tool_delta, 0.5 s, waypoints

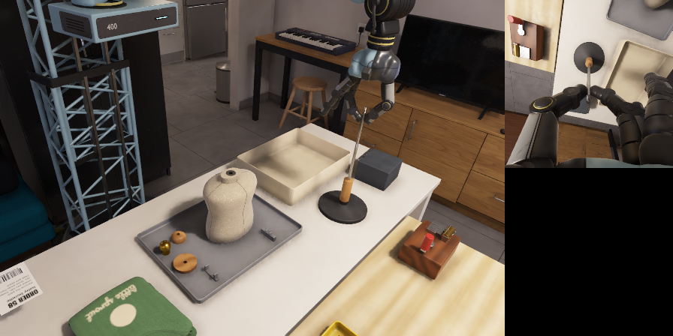R 311 400 871, 1 100 0, -85 1 52, 2, tips 0 -14 175, 30 99 175, 0 11 178, -30 94 176. Camera 717, 2 55 83, 100 -4 0

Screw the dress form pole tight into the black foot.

R501500499500500471502t500499500i500500500m500501500r500501500
